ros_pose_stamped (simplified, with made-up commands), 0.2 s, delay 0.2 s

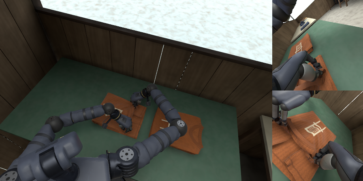R 509 -382 41, -2 -7 -100, 31 95 -7, 0, tips 14 44 124, 22 52 126, 2 51 125, -13 47 121, -28 49 110. L 328 -274 41, -6 -9 -99, 53 84 -10, 0, tips 16 -37 125, 22 -51 126, 9 -52 125, -12 -47 121, -28 -49 109. Base. Camera -99 -172 1078, 57 -19 -80, -22 -97 7
right_pose: {position: {x: 0.5093, y: -0.3820, z: 0.0412}, orientation: {x: -0.155, y: -0.987, z: 0.034, w: 0.003}}
right_gripper: {position: 0.0000}
right_thumb: {thumb_x: 0.0136, thumb_y: 0.0440, thumb_z: 0.1239}
right_index: {index_x: 0.0218, index_y: 0.0518, index_z: 0.1261}
right_middle: {middle_x: 0.0020, middle_y: 0.0513, middle_z: 0.1252}
right_ring: {ring_x: -0.0127, ring_y: 0.0466, ring_z: 0.1212}
right_little: {little_x: -0.0280, little_y: 0.0487, little_z: 0.1096}
left_pose: {position: {x: 0.3280, y: -0.2736, z: 0.0406}, orientation: {x: -0.278, y: -0.959, z: 0.049, w: 0.015}}
left_gripper: {position: 0.0001}
left_thumb: {thumb_x: 0.0156, thumb_y: -0.0366, thumb_z: 0.1248}
left_index: {index_x: 0.0219, index_y: -0.0513, index_z: 0.1259}
left_middle: {middle_x: 0.0088, middle_y: -0.0521, middle_z: 0.1254}
left_ring: {ring_x: -0.0123, ring_y: -0.0472, ring_z: 0.1214}
left_little: {little_x: -0.0281, little_y: -0.0490, little_z: 0.1091}
base: {forward: 0.0000, left: 0.0000, turn_left: 0.000}

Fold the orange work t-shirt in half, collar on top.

right_pose: {position: {x: 0.5087, y: -0.3826, z: 0.0380}, orientation: {x: -0.159, y: -0.987, z: 0.034, w: 0.004}}
right_gripper: {position: 0.0006}
right_thumb: {thumb_x: 0.0219, thumb_y: 0.0861, thumb_z: 0.0969}
right_index: {index_x: 0.0182, index_y: 0.0250, index_z: 0.1120}
right_middle: {middle_x: 0.0051, middle_y: 0.0389, middle_z: 0.1185}
right_ring: {ring_x: -0.0127, ring_y: 0.0465, ring_z: 0.1212}
right_little: {little_x: -0.0279, little_y: 0.0486, little_z: 0.1096}
left_pose: {position: {x: 0.3274, y: -0.2743, z: 0.0373}, orientation: {x: -0.279, y: -0.959, z: 0.049, w: 0.015}}
left_gripper: {position: 0.0000}
left_thumb: {thumb_x: 0.0214, thumb_y: -0.0821, thumb_z: 0.0975}
left_index: {index_x: 0.0177, index_y: -0.0246, index_z: 0.1117}
left_middle: {middle_x: 0.0047, middle_y: -0.0388, middle_z: 0.1181}
left_ring: {ring_x: -0.0123, ring_y: -0.0478, ring_z: 0.1212}
left_little: {little_x: -0.0279, little_y: -0.0498, little_z: 0.1091}
base: {forward: -0.0001, left: 0.0000, turn_left: 0.000}
